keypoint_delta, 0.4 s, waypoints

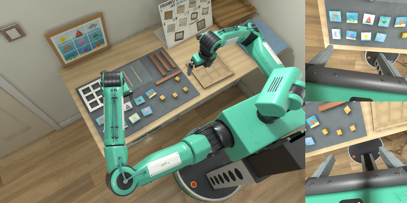R 268 904 609, 0 100 0, 90 0 44, 110. L -132 922 421, 0 100 0, 90 0 44, 110. Base. Camera 1188, 3 91 42, 100 -3 0

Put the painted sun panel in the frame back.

R499500500500501500500500500 L499501500500499500500500500 B505605551
